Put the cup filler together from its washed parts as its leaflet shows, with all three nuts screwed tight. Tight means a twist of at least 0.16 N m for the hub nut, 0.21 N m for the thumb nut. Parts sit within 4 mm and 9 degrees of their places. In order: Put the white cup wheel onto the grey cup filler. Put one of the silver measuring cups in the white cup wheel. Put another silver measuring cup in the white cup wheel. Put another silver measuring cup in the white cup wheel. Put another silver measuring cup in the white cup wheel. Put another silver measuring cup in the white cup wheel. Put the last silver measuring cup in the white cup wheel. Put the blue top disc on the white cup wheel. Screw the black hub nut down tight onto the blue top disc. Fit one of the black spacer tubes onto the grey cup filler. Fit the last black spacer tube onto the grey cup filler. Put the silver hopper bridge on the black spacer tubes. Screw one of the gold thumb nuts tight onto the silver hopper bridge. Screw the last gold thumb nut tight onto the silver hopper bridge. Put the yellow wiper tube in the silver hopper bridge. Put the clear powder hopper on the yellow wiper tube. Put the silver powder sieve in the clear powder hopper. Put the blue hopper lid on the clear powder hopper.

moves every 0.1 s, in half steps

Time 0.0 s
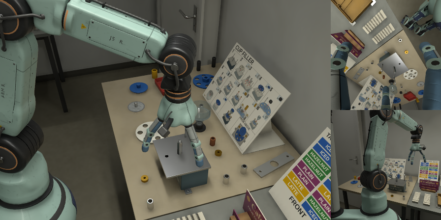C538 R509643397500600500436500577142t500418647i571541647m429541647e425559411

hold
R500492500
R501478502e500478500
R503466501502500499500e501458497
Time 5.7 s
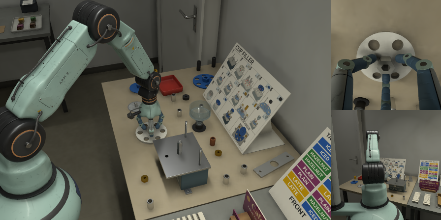C538 R484724502500600500489500599046t500469647i526516646m473516646e453589465

Rt500506500i495497500m505497500
Rt500512500i490494500m510494500
Rt500512500i490494500m510494500
Rt500503499i497498499m503498499
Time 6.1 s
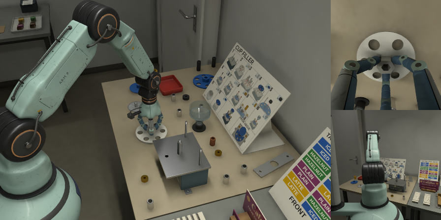C538 R484724502500600500489500599030t500478647i520512647m480512647e453589465

Rt500508495i489494494m511493494
Rt500516491i480488487m521488487
Rt500521490i475486485m526485484
Rt500514494i483490491m518489490
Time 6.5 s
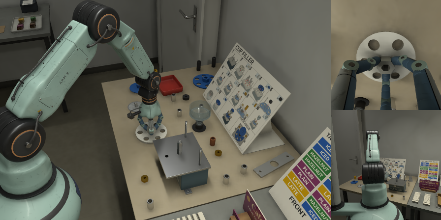C538 R484724502500600500489500599027t500479646i518511645m481511646e453589465

Ri484491492m517490491
Rt500513494
hold
R502496499
R502482496
R504466492500502500500
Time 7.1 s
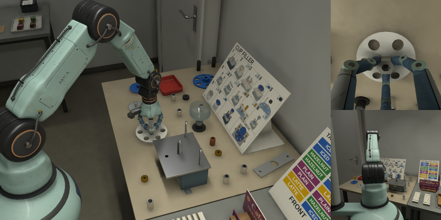C538 R484723502500600500489500599027t500479646i519511645m481511646e453587464

R508448483500510500500
R512432472500518500500t500514494i482490491m518489490
R518420466500524500500t500516492i480488488m521487488
R521412459498528501500t500518491i478487487m523486486
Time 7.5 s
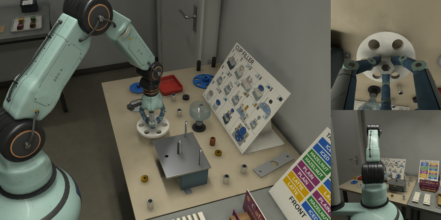C538 R487709497500600500502500600027t500479646i519511645m481511646e450578457

R522412458498528501500t500519490i476486485m524485485
R523410455498530501500i477486486
R523412455498530501500
R525412451500530500500
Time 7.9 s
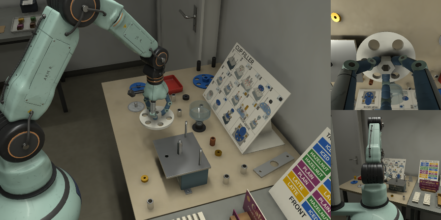C538 R492689487500600500523500597027t500479645i518511645m481511646e444567445

R529416446500530500500
R532424441498528501500
R537438433498528501500
R539454427498528501500
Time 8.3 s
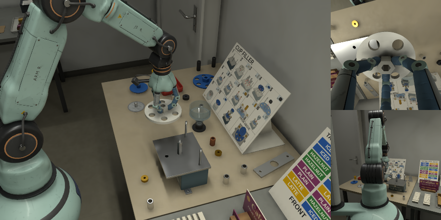C538 R499673475500600500544500590027t500479645i518511645m481511646e440560434

R538478428497524499500
R532502437497522499500
R526514450500518500500
R520516462500512500500
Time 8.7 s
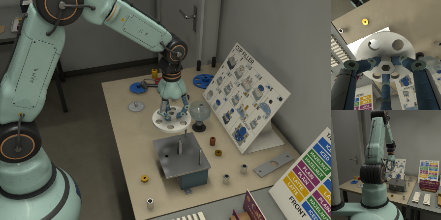C538 R505671462499600500558501582027t500479645i518511645m481511646e442559429

R511508478499506498500
hold
hold
hold
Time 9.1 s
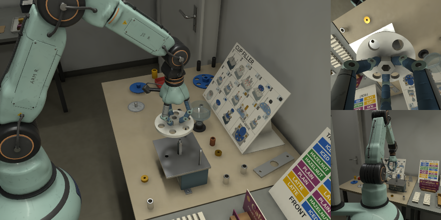C538 R508673458500600500561500579027t500479645i518511645m481511646e443560429

hold
R508506487500506500500
R515514473500510500500
R518520466500512500500
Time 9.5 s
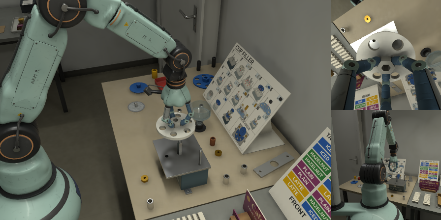C538 R509675455500600500564500577027t500479645i518511645m481511646e444560428

R518522466500512500500
R515522475500508500500
R509518484
R503510493
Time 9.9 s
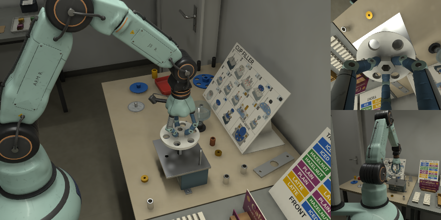C538 R512679450499600500568500573027t500479645i518511645m481511646e448562427

hold
hold
hold
R502508499
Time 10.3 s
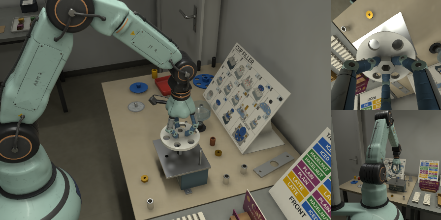C538 R512680449500600500568500573027t500479645i518511645m481511646e448562427

R501516497
R499522498
R500522500
R500518500
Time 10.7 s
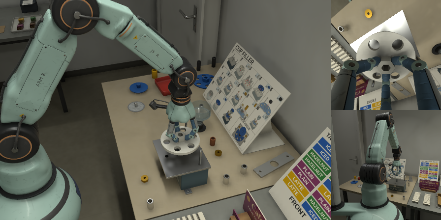C538 R512685449500600500568500573027t500479645i518511645m481511646e451564428

R500510500
R500508500
R500508500
hold
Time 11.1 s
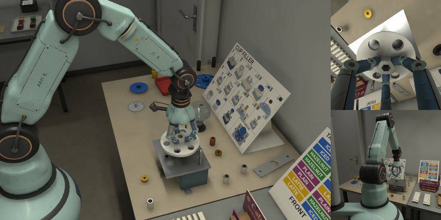C538 R512687449500600500568500573027t500479645i519511645m481511646e452565428

hold
hold
R500508500
R500520500
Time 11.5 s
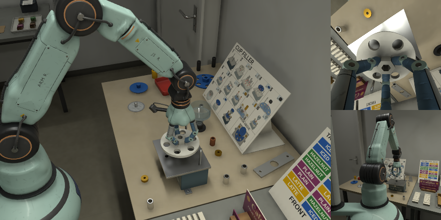C538 R512688449500600500568500573027t500479645i519511645m481511646e452565429

R500528500
R500534500
R500540500
R502540499t500518491m523484485
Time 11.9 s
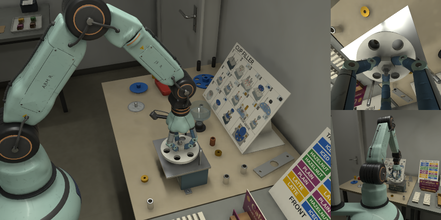C538 R512696449499600500568501573027t500479645i519511645m481511646e456569430

R502530499
R500516500
R500508500
hold
hold
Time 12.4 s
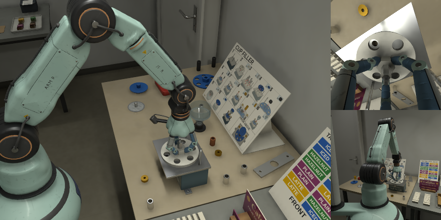C538 R512699449500600500568500573028t500478646i519511646m481511646e459571431

Rt500510496i487493494m513492494
Rt500501500i499500500m501500500
Rt500498500i502501500m498501500
Rt500496500i503502500m497502500
Rt500496500i503502500m497502500
Rt500497500
Ri502501500m498501500
hold
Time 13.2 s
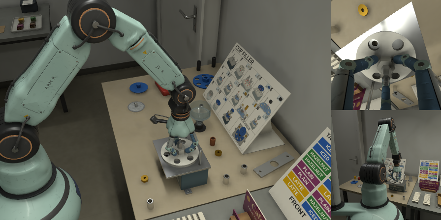C538 R512700449500600500568500573038t500473646i523513646m477514646e459571431

hold
Rt500499500i501501500m499501500
Rt500498501i502501501m498501501
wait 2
R500484500t500499500
R500464500
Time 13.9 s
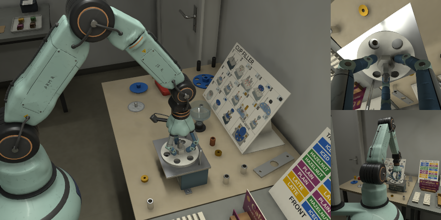C538 R512697449500600500568500573042t500471647i525514647m475515647e458570431

R499440498
R500424500
R501410509500494500500
R501410523500488500500
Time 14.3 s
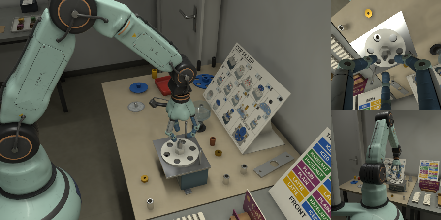C538 R513680450500600500566500575042t500471647i525514647m475515647e449563428

R501440555501486502500
R503478585501486502500t500504500i497498500m503498500
R503508600498486501500t500505499i493496498m507496498
R503522603500486500500t500503500i497499500m503498500
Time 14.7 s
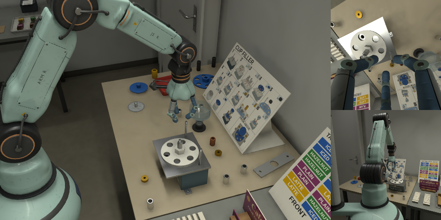C538 R513676469500600499558501582034t500474646i521512646m479512646e448564433

R504528604500486500500t500507498i491495497m509495497
R505528603502486499500t500500501i501501501m499501501
R504528601503486501500i502501501
R501528601503486501500t500497501
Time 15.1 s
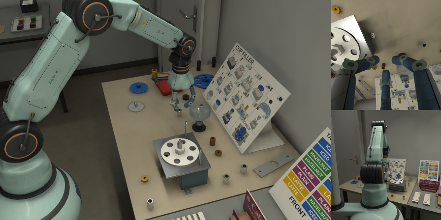C538 R514682491499600500548501587032t500475647i521512646m480512646e453573445

R501528601502486499500
R503528603502484499500
R504528601502484499500m499500500
R504532601502486499500
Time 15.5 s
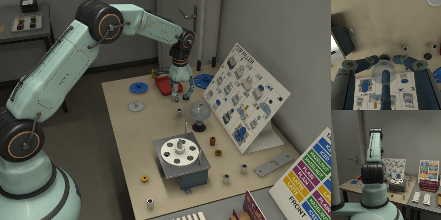C538 R514688513500600499538501592034t500475647i522512647m478513647e457585458

R504538597502486499500
R503548590502486499500
R502566567502486499500
R501580540503486501500
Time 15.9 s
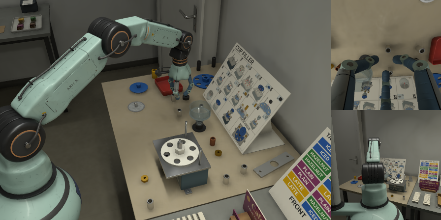C538 R514700530500600499528501596035t500475647i522513647m478513647e460603470

R502578518503488501500
R502568503502492499500
R500552500
R499538498500498500500
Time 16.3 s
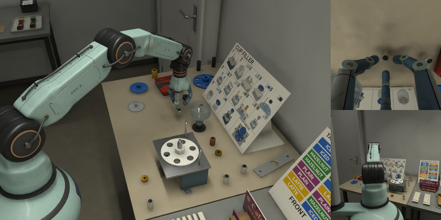C538 R514714532499600500523500597035t500475647i522513647m478513647e462613473

R500520500500498500500
hold
hold
hold
R502516499
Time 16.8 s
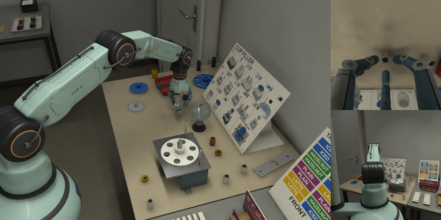C538 R514715532499600500522500597035t500475647i522513647m478513647e462615473

R501532497
R502536499
R500530500502500499500
R500518500
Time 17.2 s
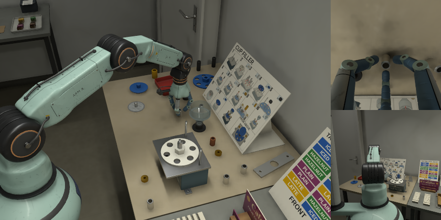C538 R514722531500600500522500597035t500475647i522513647m478513647e463619474

hold
hold
Rt500506500i495497500m505497500
Rt500512500i490494500m511494500
Rt500512500i489494500
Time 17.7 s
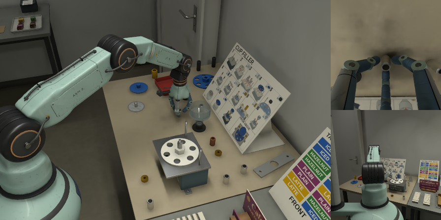C538 R515723531500600500522500597025t500480647i518510647m482510647e463619474

Rt500503499i496497498m504498498
Rt500506496i491495494m509495494
Rt500511493i484491490m515491490
Rt500514493i483490490m517490490
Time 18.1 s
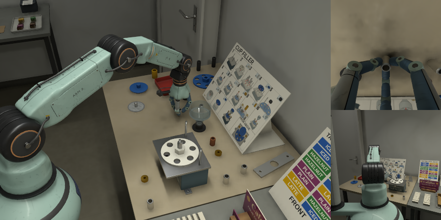C538 R515723531500600500522500597017t500484646i514508646m486508646e463619474

Rt500513494m516491491
Ri484491491
hold
hold
R500480500
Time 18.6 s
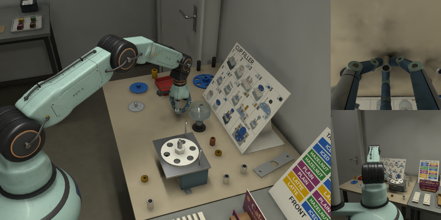C538 R514723531500600500522500597016t500485646i514508646m486508646e463619474

R501458497
R502436492
R502422482
R502412464
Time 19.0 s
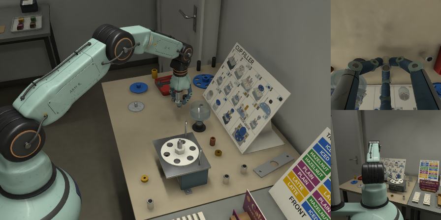C538 R515708529500600501522499597016t500485646i514508646m486508646e462609471

R505408448498502501500
R508412434
R508418427
R507420422
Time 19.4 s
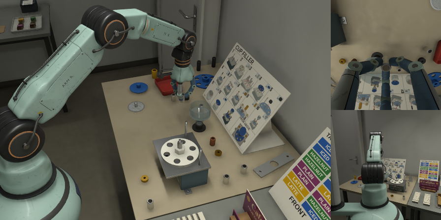C538 R517689514500600501523499597016t500485646i514508646m486508646e459591461

R507420422
R508422424498502501500
R509424421
R511440410
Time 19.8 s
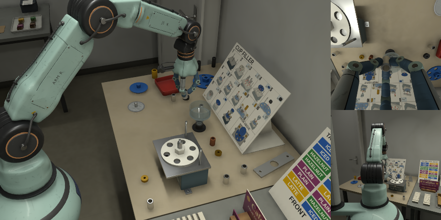C538 R519672497500600501524499597016t500485646i514508646m486508646e455577449

R511462400497500502500
R512490394
R514516396498502501500
R514528396
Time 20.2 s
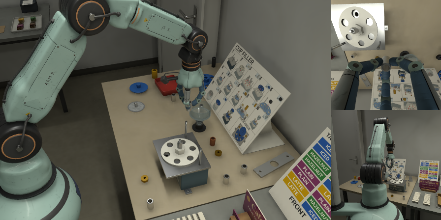C538 R521672474499600500525500597016t500485646i514508646m486508646e453570438

R512534397
R510546406
R509558421498502501500
R507564447
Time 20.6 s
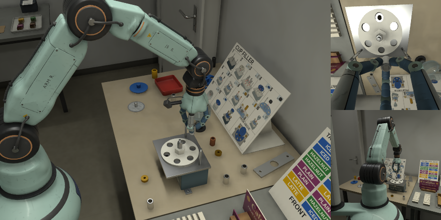C538 R524682455498600500526500597016t500485646i514508646m486508646e457569431

R505562472
R502552489
R501540497
R498520501
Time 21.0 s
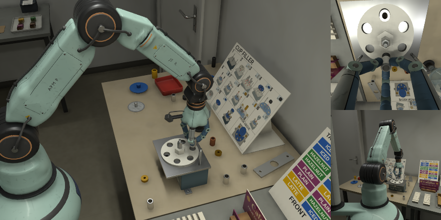C538 R524693452498600499526501597016t500485646i514508646m486508646e462573431

R498506501
hold
hold
R500508500
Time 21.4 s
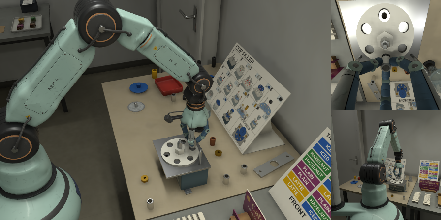C538 R524693453499600499526501597016t500485646i514508646m486508646e462574432

R500514500
R500514500
R502510499
R502508499
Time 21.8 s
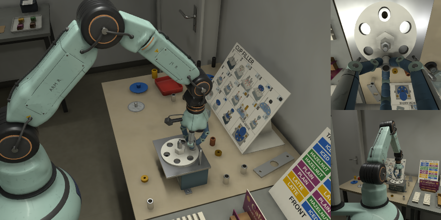C538 R524696452498600499526501597016t500485646i514508646m486508646e463575432

R500508500
R500512500
R500514500i485490491m515491492
R500510500
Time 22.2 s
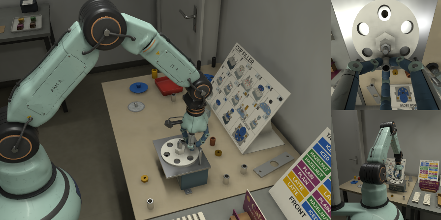C538 R524698452498600499526501597016t500485646i514508646m486508646e464576432

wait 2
Rt500507497i492495496m508495496
Rt500499500i499500500m501500500
Rt500498500i502501500m498501500
Rt500496500i504502500m497502500
Rt500496500m497502500
